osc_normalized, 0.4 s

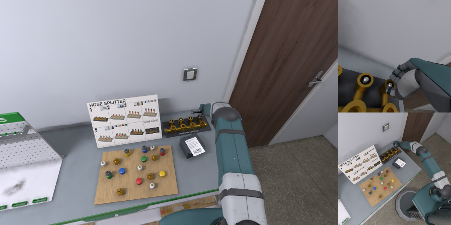R 807 -63 65, 11 8 -99, 97 -23 9, 22, tips 15 29 124, 24 65 125, 6 65 125. Base. Camera 20 172 928, 69 -1 -73, -2 -100 0

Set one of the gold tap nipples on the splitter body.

[-0.093, 0.090, 0.302, -0.009, 0.005, 0.033, 0.10, 0.001, -0.071, 0.000, -0.004, 0.070, 0.000, 0.000, 0.069, 0.000, 0.000, 0.000, 0.000]
